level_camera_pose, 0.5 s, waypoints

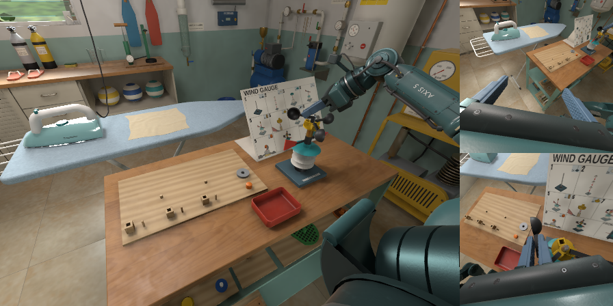R 237 260 573, -58 73 37, 53 -1 85, 9. L -514 142 -31, 18 53 83, 96 9 -27, 110. Base. Head -35 36. Camera 533, 0 58 81, 100 0 0
R559565393442573537553499585009 L371536242518553583596509473110 B500500500 E500500

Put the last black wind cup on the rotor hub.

R561569407441572537553499585000
